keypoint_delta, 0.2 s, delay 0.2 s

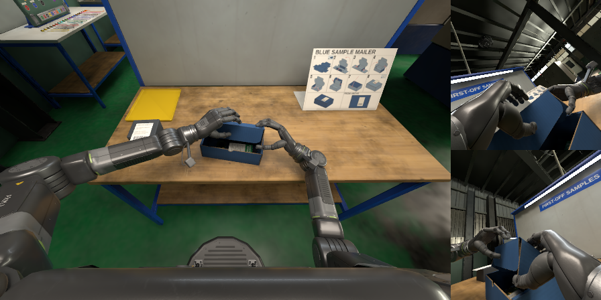R 131 449 414, -97 19 14, -5 -74 67, 67, tips 16 7 125, 20 88 126, 4 89 125, -13 89 122, -27 87 109. L 28 402 413, 75 53 39, -49 85 -20, 50, tips 14 -13 124, 21 -78 125, 4 -78 125, -12 -79 122, -28 -80 109. Base. Head 0 52. Camera 1426, 0 79 61, 100 0 0

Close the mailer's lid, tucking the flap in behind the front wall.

R500500499501506495499497503t500496500i500503500m500503500r500504500l500502500 L498498491502495502497502500t495497500i501500500m500500500r500501500l500500500 B500500500
